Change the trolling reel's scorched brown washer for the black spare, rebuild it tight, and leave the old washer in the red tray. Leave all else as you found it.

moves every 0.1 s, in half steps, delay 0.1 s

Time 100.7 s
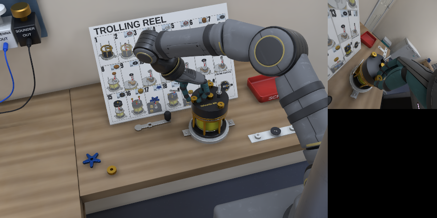C544 R511672437500600500600500504014t513525605i520551606m505551606e547603391

Rt501512497i499498499m500497498
Rt501516495i499496498m500495497
Rt501512497m500496498
R502498500500494500500t501511497m500495498
R502498502500458500500
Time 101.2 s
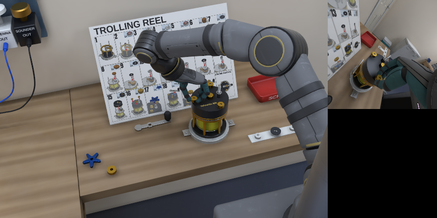C544 R511673436500600500600500504011t513528604i520552605m505551605e547603391

R502498502500418500500i499495498
R502498502500386500500e553434466
R502498500500374500500t500512496m500494498
R502498502500370500500t501514495i499494498m500493497
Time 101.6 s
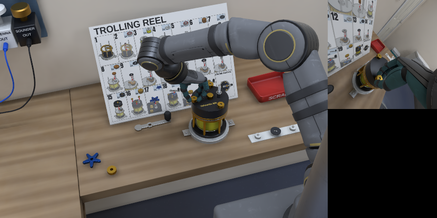C544 R511673437500600500588500548011t513528605i520551605m505551605e554594386

R502498502500370500500t501515494e573438447
R502498502500370500500
R502498502500370500500t501515495
R502498502500370500500e570468455
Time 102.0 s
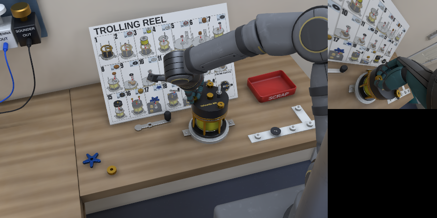C544 R511673436500600500531500595011t513528604i520551605m505551605e566584377

R500498500500370500500
R500500500498372500500
R500500500498376502500e617548537
R500500502500378502500
